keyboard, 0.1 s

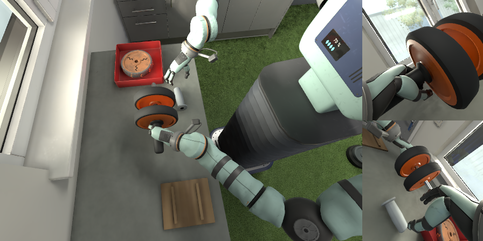R -14 545 402, -1 100 -2, -89 -1 -46, 54, tips 13 6 105, 18 72 106, 4 73 106. L -104 591 205, -40 84 38, 89 46 -8, 0, tips 16 -29 105, 17 -35 76, 4 -25 65. Base. Camera 1521, -1 92 38, 100 1 0

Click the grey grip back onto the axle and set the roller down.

R> f17 s3 k1 e4 x1
